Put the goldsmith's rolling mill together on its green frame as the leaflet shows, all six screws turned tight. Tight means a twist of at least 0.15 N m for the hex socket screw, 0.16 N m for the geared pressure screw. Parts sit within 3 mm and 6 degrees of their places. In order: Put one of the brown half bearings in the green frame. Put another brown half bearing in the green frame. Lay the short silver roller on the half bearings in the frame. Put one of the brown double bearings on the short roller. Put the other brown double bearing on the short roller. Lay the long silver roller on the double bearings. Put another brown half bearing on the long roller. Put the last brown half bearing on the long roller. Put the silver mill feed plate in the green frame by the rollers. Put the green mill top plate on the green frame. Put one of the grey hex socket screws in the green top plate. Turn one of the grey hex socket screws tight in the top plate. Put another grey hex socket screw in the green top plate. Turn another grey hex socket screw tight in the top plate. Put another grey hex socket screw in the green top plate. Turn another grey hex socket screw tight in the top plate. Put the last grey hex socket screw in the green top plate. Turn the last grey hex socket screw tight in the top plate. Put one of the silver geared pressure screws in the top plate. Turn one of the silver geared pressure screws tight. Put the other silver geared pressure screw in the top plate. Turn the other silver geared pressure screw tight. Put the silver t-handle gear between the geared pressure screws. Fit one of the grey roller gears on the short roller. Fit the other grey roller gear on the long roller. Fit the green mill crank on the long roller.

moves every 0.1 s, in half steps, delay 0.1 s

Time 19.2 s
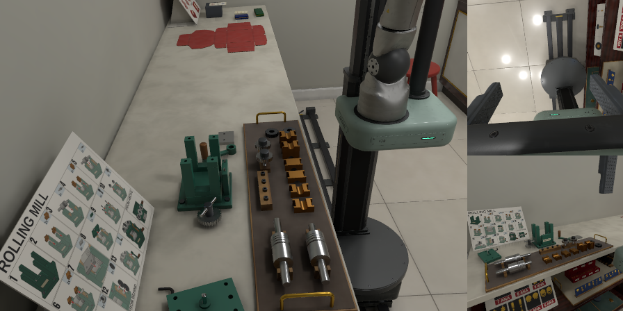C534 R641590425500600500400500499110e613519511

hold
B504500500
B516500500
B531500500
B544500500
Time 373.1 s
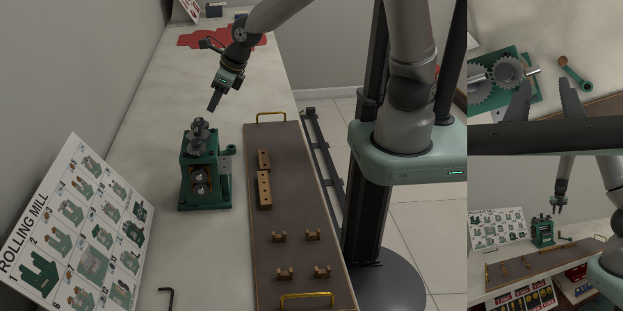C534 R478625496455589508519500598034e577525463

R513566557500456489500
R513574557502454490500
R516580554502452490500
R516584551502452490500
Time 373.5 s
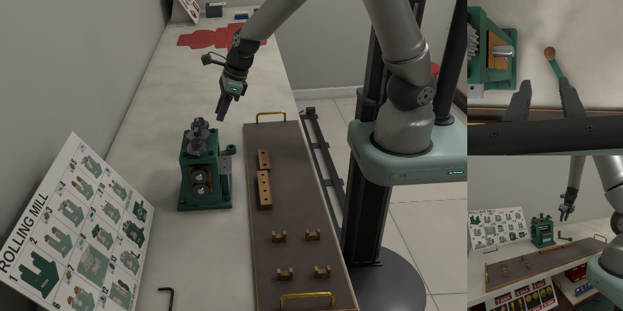C534 R481640508462592494485500599034e566528476

R514584545503452492500
R512574536503460492500
R508552526503472494500
R505530514503482497500
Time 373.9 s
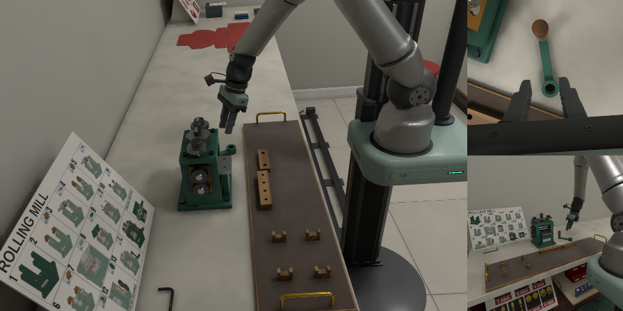C534 R484658517472595485454500589034e552536487

R503512506
hold
hold
R499514499500502500500
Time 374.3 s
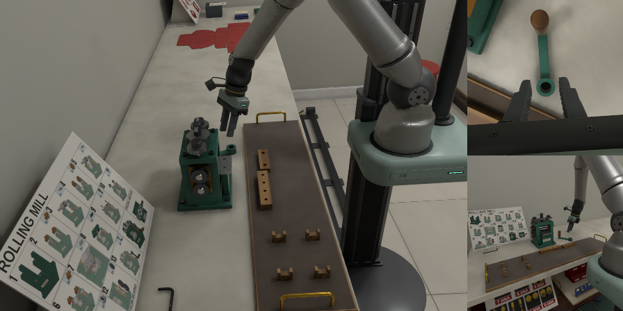C534 R484660519473595484450500586034e549538489

R497530494
R492544491500502500500
R486550491500502500500
R485554493
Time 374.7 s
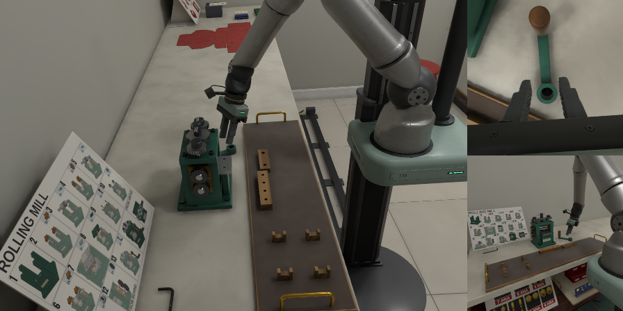C534 R483667517473595485451500587034e546541490

R485552493
R489538494
R493522496
R497510497
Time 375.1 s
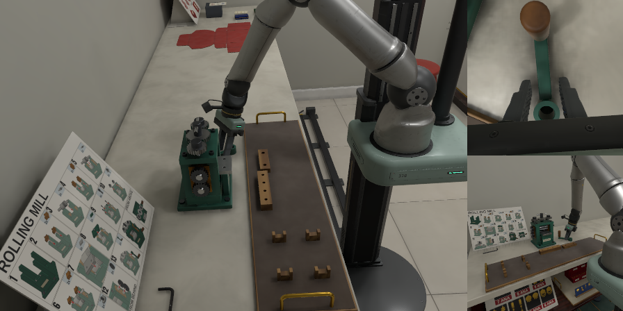C534 R480677516473595485451500587034e539548493

hold
hold
hold
R500500500500500500466
hold
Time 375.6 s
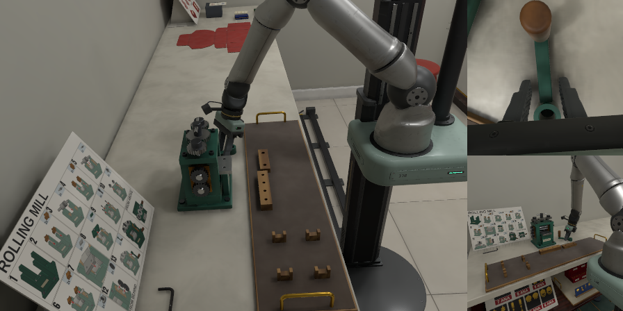C534 R480678516473595485451500587034e538549493

hold
hold
R500496500501502499500
R501488501501504496500
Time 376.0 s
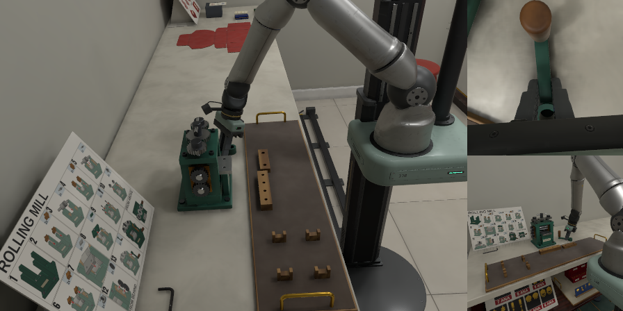C534 R480678516473595485451500587015e538549493

R501478501503512492500
R500468503506524483500
R500460503509536475500e490510407
R501458501512548466500e484526398
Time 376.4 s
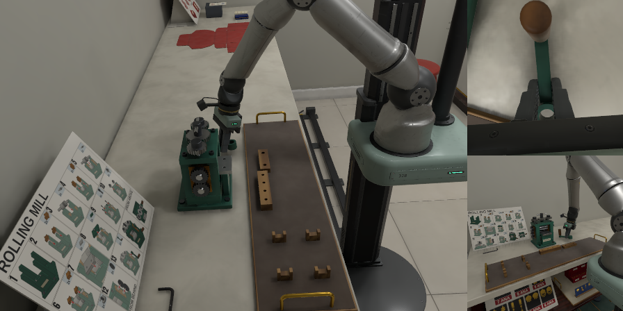C534 R480673516481598491463501593016e538548485

R503458500509552461500e479538415
R503458497506554458500
R503462494502554459500
R502466490496554459500
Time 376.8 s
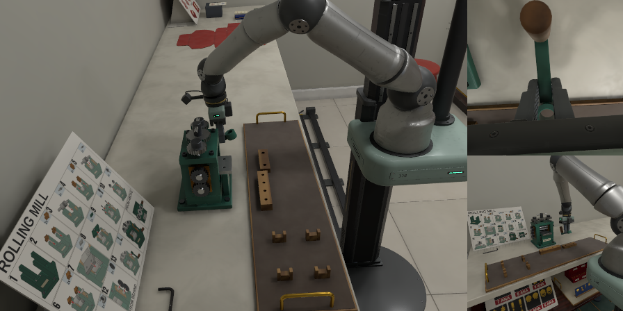C534 R481664516509600499502501600016e534555467

R500468489491554459500
R497472486486554460500
R496476484484554463500
R493480482479554464500
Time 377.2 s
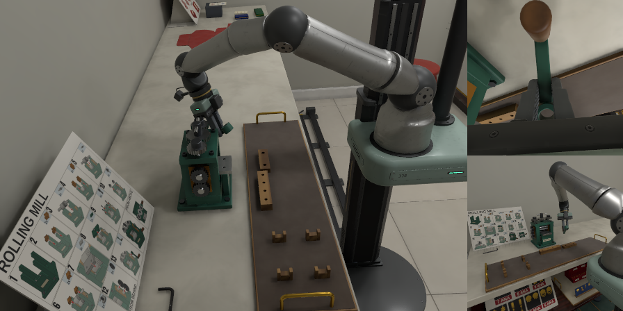C534 R481657513536592483543501590016e526566470

R490484479475554466500
R488490479471554470500
R485494479468556473500e488530582
R481498477465556475500e500516595
